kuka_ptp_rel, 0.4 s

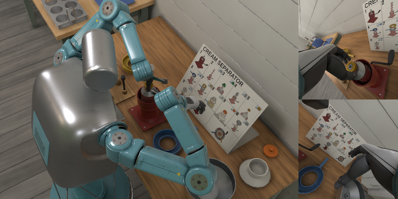R joints 104 58 -38 141 88 -115 73, 421 -240 263, 0 0 -100, 100 0 0, 96, tips 15 -12 123, 21 106 124, 4 106 125. L joints 151 -3 -98 108 115 -104 157, 395 5 222, 0 0 -100, -57 -82 0, 44, tips 15 -17 124, 21 -76 125, 4 -76 125. Torso joints 129. Base. Camera -68 -804 1333, 30 53 -80, 86 -51 -1

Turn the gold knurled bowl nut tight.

R: PTP_REL {A1 -0.13, A2 0.09, A3 -0.01, A4 0.01, A5 -0.08, A6 0.10, A7 -0.08}
L: PTP_REL {A1 -1.00, A2 -0.64, A3 0.00, A4 -1.89, A5 1.25, A6 -1.36, A7 2.46}
